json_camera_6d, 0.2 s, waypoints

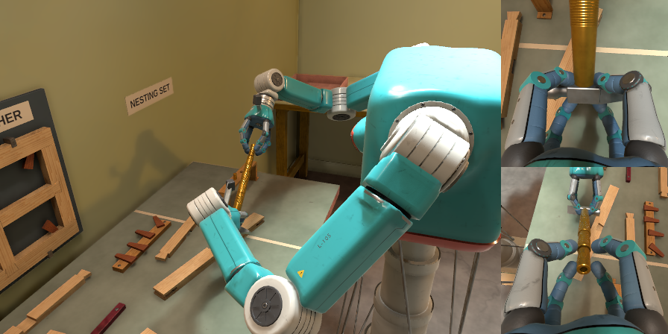R 5 -51 1094, -23 92 -31, -58 12 80, 26, tips 0 -20 123, 20 0 123, 0 20 123, -20 0 123. L -49 159 1021, 18 33 92, 84 -54 3, 28, tips 0 21 122, 21 0 121, 0 -21 121, -21 0 121. Base. Camera 1482, -4 -89 -45
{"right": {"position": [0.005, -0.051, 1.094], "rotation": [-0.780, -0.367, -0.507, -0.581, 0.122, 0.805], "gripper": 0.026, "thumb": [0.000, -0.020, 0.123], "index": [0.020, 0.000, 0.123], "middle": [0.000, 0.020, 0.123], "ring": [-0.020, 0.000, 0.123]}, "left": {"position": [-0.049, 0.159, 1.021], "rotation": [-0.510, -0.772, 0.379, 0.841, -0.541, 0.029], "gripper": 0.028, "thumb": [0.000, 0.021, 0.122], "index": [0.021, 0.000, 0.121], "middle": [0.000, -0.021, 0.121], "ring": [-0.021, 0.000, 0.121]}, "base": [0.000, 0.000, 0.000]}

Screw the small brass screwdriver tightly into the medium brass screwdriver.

{"right": {"position": [0.006, -0.051, 1.094], "rotation": [-0.450, -0.380, -0.808, -0.863, -0.050, 0.504], "gripper": 0.027, "thumb": [0.000, -0.020, 0.123], "index": [0.020, 0.000, 0.123], "middle": [0.000, 0.020, 0.123], "ring": [-0.020, 0.000, 0.122]}, "left": {"position": [-0.049, 0.157, 1.020], "rotation": [-0.512, -0.774, 0.371, 0.839, -0.544, 0.023], "gripper": 0.012, "thumb": [0.002, -0.006, 0.105], "index": [-0.018, 0.008, 0.088], "middle": [0.010, 0.009, 0.101], "ring": [0.010, 0.010, 0.099]}, "base": [0.000, 0.000, 0.000]}
